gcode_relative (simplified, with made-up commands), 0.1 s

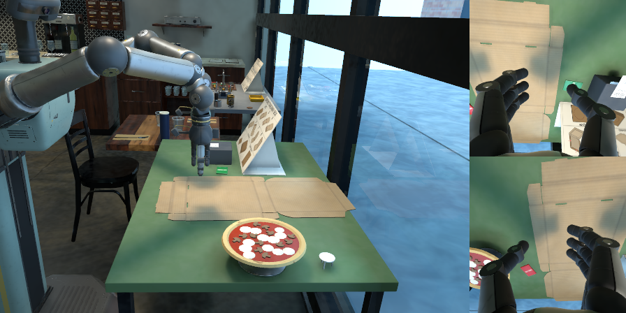R 620 -125 975, 0 -1 -100, -4 100 -1, 63, tips 0 -41 145, 23 40 147, 0 40 147, -23 40 147. L 610 125 980, 0 0 -100, -3 100 0, 64, tips 0 42 145, 23 -40 147, 0 -40 147, -23 -40 147. Base. Camera 656 -1282 1459, 6 93 -36, 100 -5 4

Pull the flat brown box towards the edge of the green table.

T1 G91 G1 X4.5 Y1.9 Z-6.9 A0.4 B-0.2 C0.0 S63.6
T2 G91 G1 X3.8 Y-1.4 Z-8.0 A-0.7 B-0.1 C0.0 S64.4
